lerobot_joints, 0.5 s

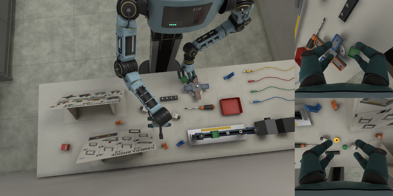R joints 38 13 -34 78 30 -104 124, 521 -141 248, 0 0 -100, -6 -100 0, 53, tips 18 -34 131, 19 34 131, -19 34 131, -19 -34 131. L joints -15 31 -64 113 -28 -69 110, 238 82 98, 48 -2 -88, -73 -57 -39, 54, tips 18 35 131, 19 -35 131, -19 -35 131, -19 35 131. Torso joints 931. Base. Camera 634 -224 1315, -23 3 -97, 11 99 1
{"right_j1.pos": 37.6, "right_j2.pos": 12.8, "right_j3.pos": -34.1, "right_j4.pos": 78.4, "right_j5.pos": 30.2, "right_j6.pos": -104.1, "right_j7.pos": 123.7, "right_grip.pos": 47, "right_thumb_x.pos": 18.3, "right_thumb_y.pos": -34.3, "right_thumb_z.pos": 130.7, "right_index_x.pos": 18.6, "right_index_y.pos": 34.5, "right_index_z.pos": 130.9, "right_middle_x.pos": -18.6, "right_middle_y.pos": 34.3, "right_middle_z.pos": 131.2, "right_ring_x.pos": -18.6, "right_ring_y.pos": -34.2, "right_ring_z.pos": 131.1, "left_j1.pos": -14.8, "left_j2.pos": 31.4, "left_j3.pos": -63.6, "left_j4.pos": 113.4, "left_j5.pos": -28.3, "left_j6.pos": -68.8, "left_j7.pos": 109.8, "left_grip.pos": 48, "left_thumb_x.pos": 18.3, "left_thumb_y.pos": 35.1, "left_thumb_z.pos": 130.8, "left_index_x.pos": 18.6, "left_index_y.pos": -35.1, "left_index_z.pos": 131.1, "left_middle_x.pos": -18.6, "left_middle_y.pos": -35.3, "left_middle_z.pos": 131.4, "left_ring_x.pos": -18.6, "left_ring_y.pos": 35.4, "left_ring_z.pos": 130.7, "t1.pos": 930.5, "forward.pos": 0.0, "left.pos": 0.0, "turn_left.pos": 0.0}

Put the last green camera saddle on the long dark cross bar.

{"right_j1.pos": 37.6, "right_j2.pos": 12.8, "right_j3.pos": -34.1, "right_j4.pos": 78.4, "right_j5.pos": 30.2, "right_j6.pos": -104.0, "right_j7.pos": 123.6, "right_grip.pos": 47, "right_thumb_x.pos": 18.3, "right_thumb_y.pos": -34.2, "right_thumb_z.pos": 130.8, "right_index_x.pos": 18.6, "right_index_y.pos": 34.9, "right_index_z.pos": 131.2, "right_middle_x.pos": -18.6, "right_middle_y.pos": 34.6, "right_middle_z.pos": 131.2, "right_ring_x.pos": -18.6, "right_ring_y.pos": -34.0, "right_ring_z.pos": 131.1, "left_j1.pos": -16.5, "left_j2.pos": 30.2, "left_j3.pos": -66.4, "left_j4.pos": 110.9, "left_j5.pos": -31.9, "left_j6.pos": -68.8, "left_j7.pos": 109.1, "left_grip.pos": 48, "left_thumb_x.pos": 18.3, "left_thumb_y.pos": 34.9, "left_thumb_z.pos": 130.8, "left_index_x.pos": 18.6, "left_index_y.pos": -34.8, "left_index_z.pos": 131.1, "left_middle_x.pos": -18.6, "left_middle_y.pos": -35.0, "left_middle_z.pos": 131.4, "left_ring_x.pos": -18.6, "left_ring_y.pos": 36.2, "left_ring_z.pos": 130.7, "t1.pos": 930.5, "forward.pos": 0.0, "left.pos": 0.0, "turn_left.pos": 0.0}
